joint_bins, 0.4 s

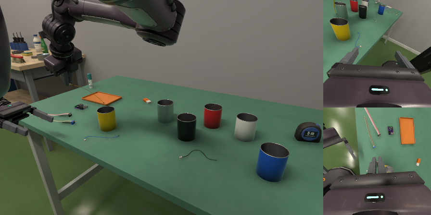R joints 69 20 -71 88 -70 -36 -99, 581 31 218, 45 26 -86, 81 -53 27, 5. L joints 66 47 -104 74 -27 56 -142, 467 108 103, -18 -91 -38, -98 14 14, 110. Torso joints 831. Camera -130 -308 421, 91 0 -41, -1 -100 -3

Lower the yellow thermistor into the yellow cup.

128 128 128 128 128 128 128 0 128 128 128 128 128 128 128 255 128
